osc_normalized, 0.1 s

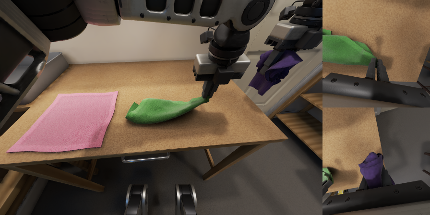R 446 -352 250, 0 -1 -100, 9 -100 1, 23. L 386 -147 202, 12 -7 -99, -1 -100 7, 7. Base. Head 0 47. Camera 120 0 423, 68 0 -73, 0 -100 0

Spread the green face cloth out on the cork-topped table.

[0.000, 0.000, 0.000, 0.000, 0.000, 0.000, 0.64, 0.029, 0.006, 0.137, -0.034, -0.052, 0.000, 0.86, 0.000, 0.000, 0.000, 0.000, 0.000]
